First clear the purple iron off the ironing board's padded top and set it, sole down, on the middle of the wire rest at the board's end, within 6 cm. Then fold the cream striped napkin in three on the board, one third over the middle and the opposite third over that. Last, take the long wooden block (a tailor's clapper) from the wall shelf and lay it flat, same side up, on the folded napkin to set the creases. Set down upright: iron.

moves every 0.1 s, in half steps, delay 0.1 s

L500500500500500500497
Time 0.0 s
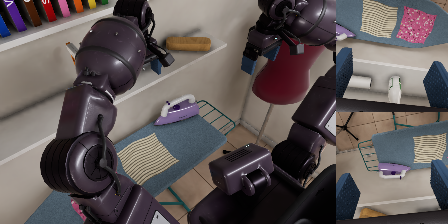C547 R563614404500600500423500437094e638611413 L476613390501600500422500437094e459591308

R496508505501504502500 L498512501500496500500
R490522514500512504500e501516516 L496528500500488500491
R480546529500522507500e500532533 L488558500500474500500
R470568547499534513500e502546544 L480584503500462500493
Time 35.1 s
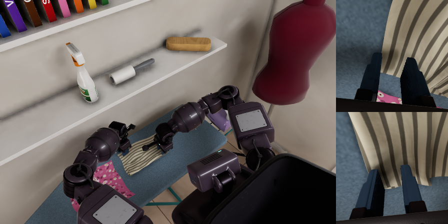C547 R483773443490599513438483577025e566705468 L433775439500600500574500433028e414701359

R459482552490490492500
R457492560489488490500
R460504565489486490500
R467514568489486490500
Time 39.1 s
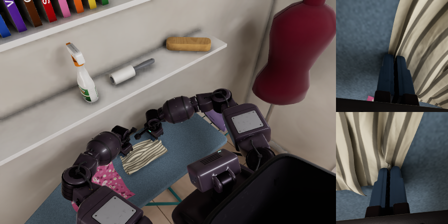C547 R472776464493599511426487566002e560709467 L435778438493599510574512433002e412699356

R501480497533500522500 L502480496531500523500
R501484497533500522500 L501484494534500524500
R504484495531498523500 L504486495534500524500
R507486493531498523500 L506486491531500523500
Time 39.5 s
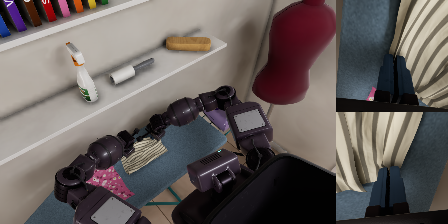C547 R472772463478592533430461560002e564706468 L435774437477592532569539439002e409695352

R507486489531500523500 L510484489531500523500
R511488484533500522500 L513486480532500525500e492500486
R515488479533500522500 L518488472534500524500e492506486
R520490471531500523500 L525488465531502523500
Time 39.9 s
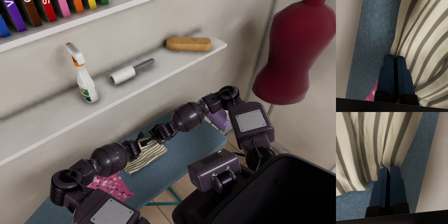C547 R474769460464578552438439549002e567708468 L437771434463578551561562450002e408695349

R522494467528500522500e506516501 L528492461526500519500
R527500460522500517500e503518501 L532504457520500513500
R530504458516500511500e502518499 L533512455514500510500
R528510461 L529514460
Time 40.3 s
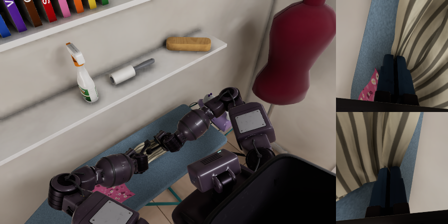C547 R479768454454562564447423537002e569711468 L443770426455563563553576462002e406699348

R520512471504500502520 L521512470502500503520
R509510485 L509510485
hold
hold
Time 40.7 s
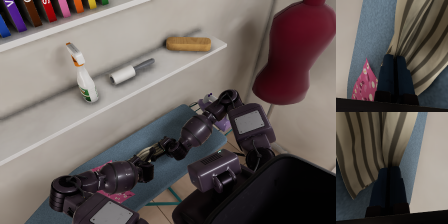C547 R482770449453559566449421534002e569713468 L447772421454561565551578464012e406701348

hold
R500502500 L500502500
R502504499499500498503 L502504499499500498500
R506502491491500494500 L506502491491500494500
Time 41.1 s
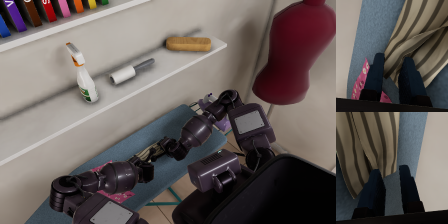C547 R482770449453559566449421535025e569713468 L447772421454561564551578463022e406701348

R513500483484500489503 L513500483485500488506
R520494471476500484500 L521494473478500483500
R525492465475500483500 L525492465475500483500e497470492
R521486470483500487500 L522486472483500487500e500470496
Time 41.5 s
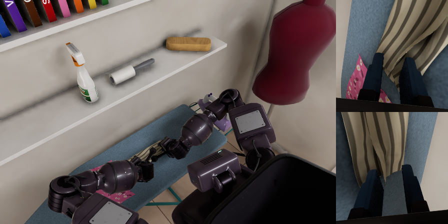C547 R485769444459570558443431543028e570710468 L450772417460572557558568455028e406697346

R514486482 L515486479
R506490491
hold
hold
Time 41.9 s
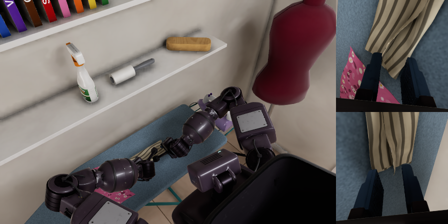C547 R488767441462575554440435547028e570709469 L453770413462576553560564452028e406695346

hold
hold
hold
L500498500
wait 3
